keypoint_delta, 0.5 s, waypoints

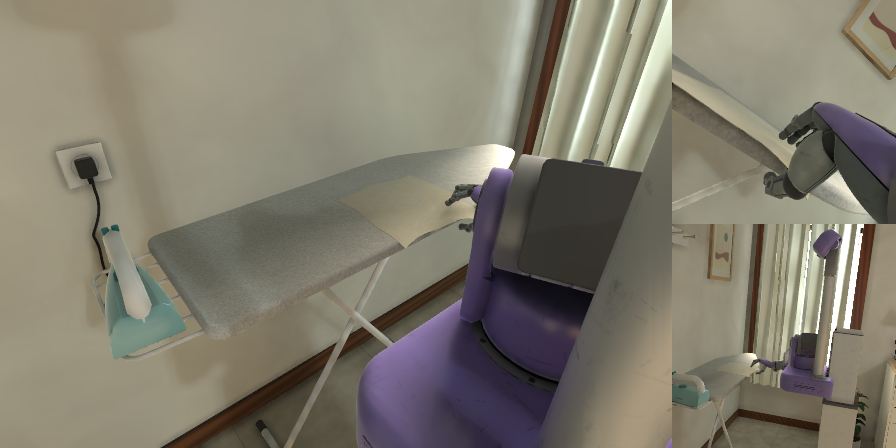R 285 507 878, -47 69 55, -40 -72 57, 51, tips 15 14 122, 21 78 123, 4 81 123, -12 81 119, -27 83 106. Camera 1386, -1 52 85, 100 2 0

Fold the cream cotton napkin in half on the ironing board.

R498490501494484510516529479t500513500i500485500m500482500r500482500l500485501
